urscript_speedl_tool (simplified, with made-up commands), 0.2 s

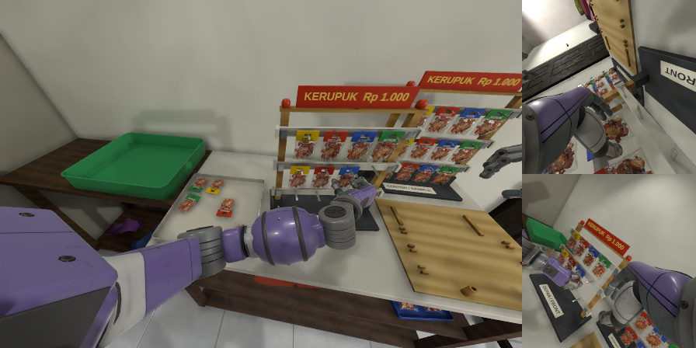R 462 228 245, -20 91 37, -44 -42 79, 30, tips 15 24 124, 21 69 125, 3 69 125, -12 70 121. L 263 366 394, 1 17 99, -100 -3 2, 55, tips 15 -12 125, 24 -82 125, 6 -81 125, -10 -41 61. Base. Head 29 40. Camera 1271, 0 64 76, 100 0 0

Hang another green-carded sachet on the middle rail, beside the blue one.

right: speedl(in_tool([0.000, 0.000, 0.000, 0.00, 0.00, 0.00]), a=5)
right: rq_move(175)
right: set_thumb([0.000, 0.000, 0.000])
right: set_index([0.000, 0.000, 0.000])
right: set_middle([0.000, 0.000, 0.000])
right: set_ring([0.000, 0.000, 0.000])
left: speedl(in_tool([0.003, 0.000, -0.028, 0.00, 0.00, 0.00]), a=5)
left: rq_move(106)
left: set_thumb([0.000, 0.000, 0.000])
left: set_index([0.000, 0.000, 0.000])
left: set_middle([0.000, 0.000, 0.000])
left: set_ring([0.000, 0.003, 0.013])
set_base([0.000, 0.000, 0.00])
set_head([0.00, 0.00])
